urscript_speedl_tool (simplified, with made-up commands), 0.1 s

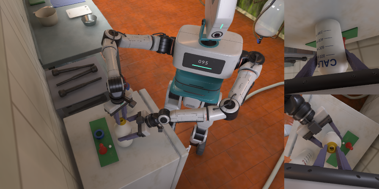R -114 873 563, 0 100 0, -70 0 -71, 32. L -124 985 562, -87 50 -3, 3 0 -100, 91. Base. Camera 1942, -1 77 64, 100 1 0

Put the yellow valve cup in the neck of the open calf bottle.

right: speedl(in_tool([-0.011, 0.020, -0.091, 0.01, -0.01, -0.26]), a=5)
right: rq_move(192)
left: speedl(in_tool([0.000, 0.000, 0.000, 0.00, 0.00, 0.00]), a=5)
left: rq_move(92)
set_base([0.000, 0.000, 0.00])
